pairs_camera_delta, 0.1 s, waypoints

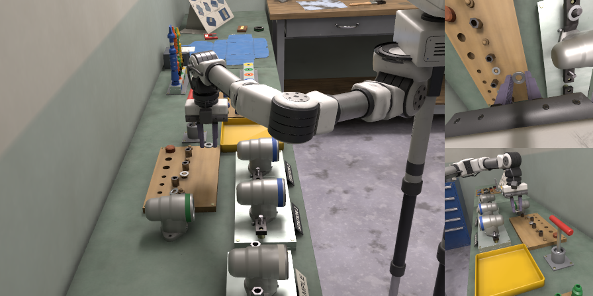R -38 -15 1374, 4 88 48, 100 -1 -5, 25. Base. Camera 746, -5 -88 -46

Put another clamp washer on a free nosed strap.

position x=+27 y=+8 z=-28 rotation rx=-0.4 ry=-0.3 rz=-0.5 grip=-25 | base forward=+0 left=+0 turn_left=+0.0
